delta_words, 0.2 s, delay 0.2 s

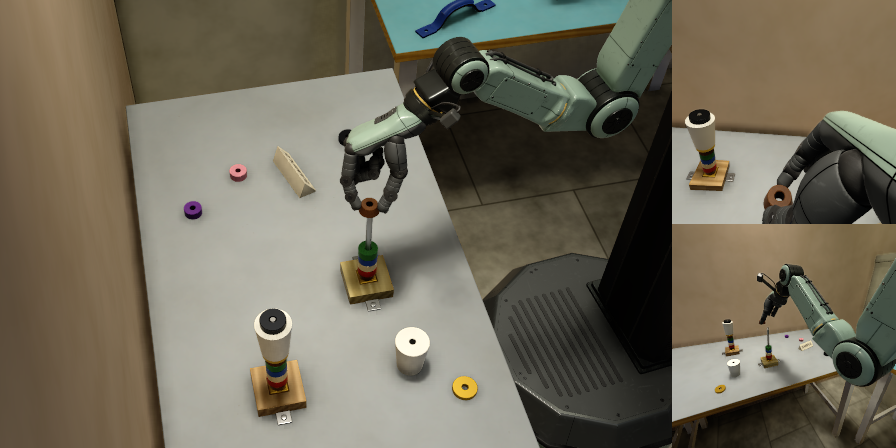R 64 1169 1023, -5 89 -45, -99 0 11, 12, tips 20 34 149, 21 77 150, 8 54 76, -14 52 68. Camera 2228, 1 77 64, 100 -1 0

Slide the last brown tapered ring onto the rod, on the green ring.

R right 2 down 16 away 27 ccw 3 close 12t501511498i502489497m500500500r500499500
